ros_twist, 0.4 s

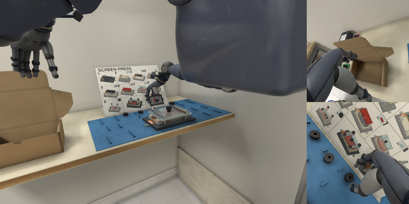R 666 -108 57, -1 -1 -100, 94 35 -1, 42, tips 15 18 124, 23 75 126, 6 75 125, -10 40 66, -21 39 60. L 464 375 267, 0 0 -100, -81 -58 0, 96, tips 15 12 123, 21 -106 124, 4 -106 125, -13 -107 122, -28 -104 102. Camera -116 297 301, 85 -45 -27, -47 -88 -3

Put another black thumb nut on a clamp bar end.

right_twist: {linear: {x: 0.003, y: 0.001, z: -0.011}, angular: {x: 0.00, y: 0.00, z: 0.00}}
right_gripper: {position: 0.042}
right_thumb: {thumb_x: 0.000, thumb_y: 0.000, thumb_z: 0.000}
right_index: {index_x: 0.000, index_y: 0.000, index_z: 0.000}
right_middle: {middle_x: 0.000, middle_y: 0.000, middle_z: 0.000}
right_ring: {ring_x: 0.000, ring_y: 0.000, ring_z: 0.000}
right_little: {little_x: 0.000, little_y: 0.000, little_z: 0.000}
left_twist: {linear: {x: 0.000, y: 0.000, z: 0.000}, angular: {x: 0.00, y: 0.00, z: 0.00}}
left_gripper: {position: 0.096}
left_thumb: {thumb_x: 0.000, thumb_y: 0.000, thumb_z: 0.000}
left_index: {index_x: 0.000, index_y: 0.000, index_z: 0.000}
left_middle: {middle_x: 0.000, middle_y: 0.000, middle_z: 0.000}
left_ring: {ring_x: 0.000, ring_y: 0.000, ring_z: 0.000}
left_little: {little_x: 0.000, little_y: 0.000, little_z: 0.000}
